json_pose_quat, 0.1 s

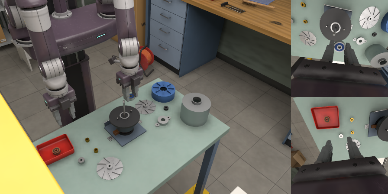R 359 -229 212, 0 0 -100, 0 100 0, 44. L 411 30 214, 1 1 -100, -1 100 1, 31. Base. Camera 1041 -425 886, -57 49 -66, 64 77 2
{"right": {"position": [0.359, -0.229, 0.212], "rotation": [0.002, 0.002, -1.000, 0.000], "gripper": 0.044}, "left": {"position": [0.411, 0.030, 0.214], "rotation": [0.003, -0.004, 1.000, 0.003], "gripper": 0.031}, "base": [0.000, 0.000, 0.000]}

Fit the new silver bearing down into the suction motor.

{"right": {"position": [0.359, -0.229, 0.211]}, "left": {"position": [0.392, 0.012, 0.210], "rotation": [0.000, -0.004, 1.000, 0.000], "gripper": 0.021}}
